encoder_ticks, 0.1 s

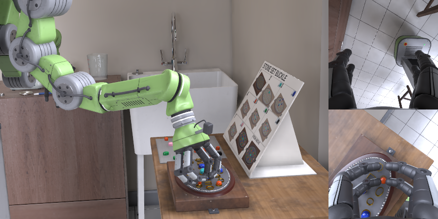R joints 57 -22 63 60 143 93 -97, 314 -620 55, 9 -41 -91, -98 -21 0, 7, tips 18 -12 131, 18 11 130, -18 12 131, -18 -12 131. L joints 49 -37 64 87 62 -151 103, 277 426 87, 0 0 -100, 0 -100 0, 126, tips 18 74 147, 18 -74 147, -18 -74 147, -18 74 147. Torso joints 770. Base. Camera -367 -1688 541, 46 86 -23, 87 -48 -4
2691,1802,2765,2733,3675,3111,947,7,18,-12,131,18,11,130,-18,12,131,-18,-12,131,2609,1630,2773,3036,2758,333,3221,126,18,74,147,18,-74,147,-18,-74,147,-18,74,147,770,0,0,2048

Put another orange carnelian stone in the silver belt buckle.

2690,1804,2754,2731,3680,3097,955,6,18,-12,131,18,11,131,-18,5,127,-18,-5,128,2609,1630,2773,3036,2757,333,3221,126,18,74,147,18,-74,147,-18,-74,147,-18,74,147,770,0,0,2048
